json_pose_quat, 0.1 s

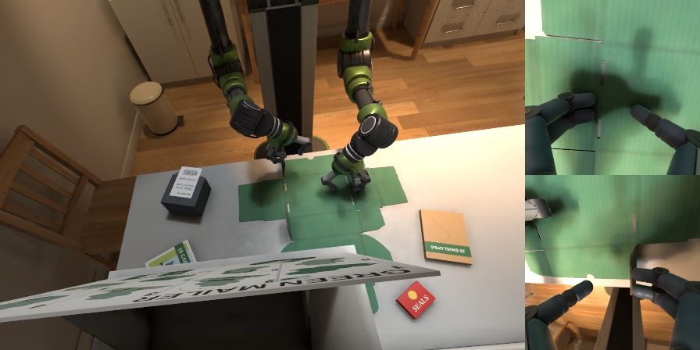R 416 -22 71, -1 20 -98, 4 -98 -20, 47, tips 0 -33 129, 12 32 131, -12 32 131. L 517 140 5, 18 1 -98, 3 -100 -1, 44, tips 0 31 129, 12 -30 130, -12 -30 130. Base. Camera 965 -42 806, -55 -9 -83, 3 99 -12
{"right": {"position": [0.416, -0.022, 0.071], "rotation": [0.102, -0.995, -0.020, 0.002], "gripper": 0.047, "thumb": [0.000, -0.033, 0.129], "index": [0.012, 0.032, 0.131], "middle": [-0.012, 0.032, 0.131]}, "left": {"position": [0.517, 0.140, 0.005], "rotation": [0.005, -0.996, -0.017, -0.089], "gripper": 0.044, "thumb": [0.000, 0.031, 0.129], "index": [0.012, -0.030, 0.130], "middle": [-0.012, -0.030, 0.130]}, "base": [0.000, 0.000, 0.000]}

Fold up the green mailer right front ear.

{"right": {"position": [0.416, 0.006, 0.052], "rotation": [0.105, -0.994, -0.020, 0.002], "index": [0.012, 0.031, 0.131], "middle": [-0.012, 0.031, 0.131]}, "left": {"position": [0.516, 0.140, -0.002], "rotation": [0.002, -0.996, -0.018, -0.089], "gripper": 0.046, "middle": [-0.012, -0.033, 0.134]}}
